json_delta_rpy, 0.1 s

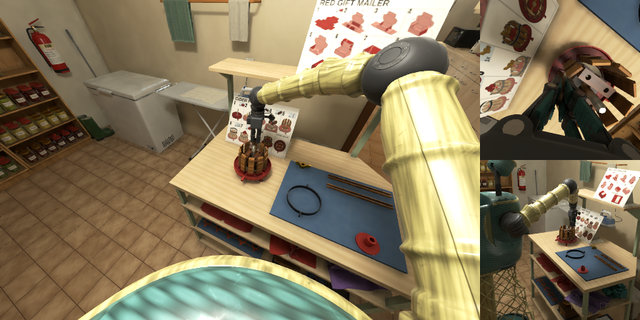R 830 194 175, 1 1 -100, -99 -16 -1, 7. Base. Camera 128 28 711, 68 25 -70, 34 -94 0

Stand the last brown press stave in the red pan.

{"arm": {"position": {"x": 0.3, "y": -0.1, "z": -2.5}, "grip": 0.00}}
